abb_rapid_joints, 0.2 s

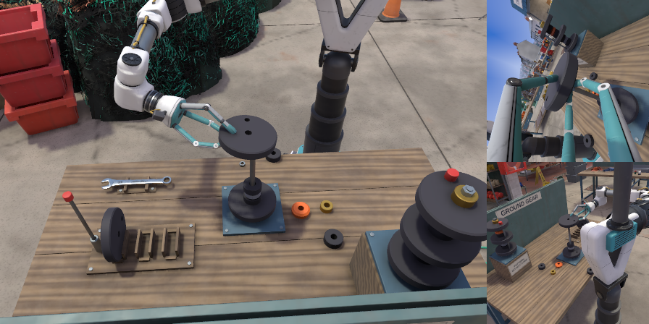R joints 68 66 -69 81 155 -71 94, 586 -229 318, 9 96 -26, -2 -26 -97, 14, tips 0 -28 198, 4 5 199, -3 5 198. Torso joints 390. Base. Camera 1242 8 971, -65 -20 -73, -28 96 -1
MoveAbsJ [68.0,65.5,-68.6,81.3,154.7,-71.1,93.6], vmax, fine, tool0;
g_MoveTo 13.9;
Set_thumb [0.0,-28.2,198.2];
Set_index [4.2,4.5,198.9];
Set_middle [-2.6,5.1,198.5];
Set_torso [390.4];
Set_base [0.0,0.0,0.0];

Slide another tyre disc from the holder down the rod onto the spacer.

MoveAbsJ [62.0,64.6,-64.6,80.6,157.2,-71.4,91.8], vmax, fine, tool0;
g_MoveTo 42.3;
Set_thumb [0.0,4.7,186.8];
Set_index [-33.5,-19.2,174.5];
Set_middle [33.5,-19.2,174.5];
Set_torso [391.5];
Set_base [0.0,-0.1,0.0];
